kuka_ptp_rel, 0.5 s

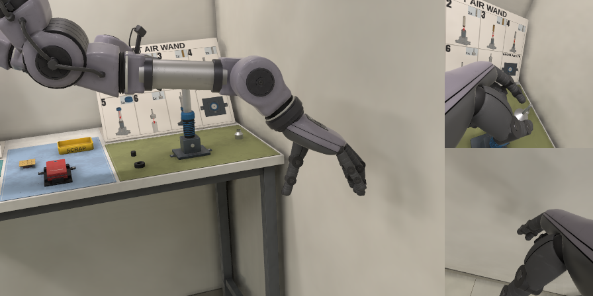R joints 21 -12 62 -16 -46 8, 601 -163 113, 0 0 -100, 100 0 0, 96, tips 15 -12 123, 26 105 124, 5 106 125, -16 106 122, -40 102 103. L joints -33 15 105 -53 -43 162, 359 427 207, 86 -1 -52, 6 -99 12, 16, tips 16 -25 124, 22 -68 125, 5 -44 72, -11 -40 64, -27 -38 58. Torso joints 654. Base. Camera 412 -1050 477, 3 95 -30, 100 -5 -7

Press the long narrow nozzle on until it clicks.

L: PTP_REL {A1 0.26, A2 0.19, A3 -1.09, A4 3.67, A5 1.52, A6 -0.01}
L: GRIP(17.4)
L: SET_thumb({thumb_x -0.9, thumb_y -1.0, thumb_z 0.6})
L: SET_index({index_x 0.0, index_y -1.2, index_z 0.6})
